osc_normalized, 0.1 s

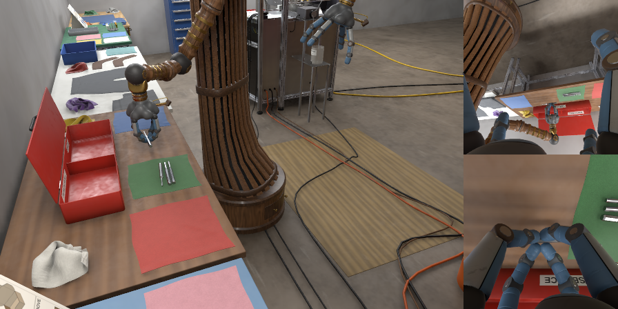R -20 -768 920, 0 1 -100, 11 -99 -1, 10, tips 0 -15 176, 15 -4 175, -3 15 176, -16 3 176. L 561 -263 1240, -29 -18 -94, 94 -22 -25, 195, tips 0 110 179, 146 0 157, 0 -110 179, -146 0 157. Base. Camera 984 -1693 1599, -46 73 -51, 86 51 -3

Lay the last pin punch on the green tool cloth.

[0.108, -0.065, 0.003, -0.009, 0.002, -0.026, 1.00, 0.000, 0.000, 0.000, 0.000, 0.000, 0.000, 0.000, 0.000, 0.000, 0.000, 0.000, 0.000, 0.000, 0.000, 0.000, 0.000, 0.000, 0.000, -1.00, 0.000, 0.000, 0.000, 0.000, 0.000, 0.000, 0.000, 0.000, 0.000, 0.000, 0.000, 0.000, 0.000, 0.000, 0.000]
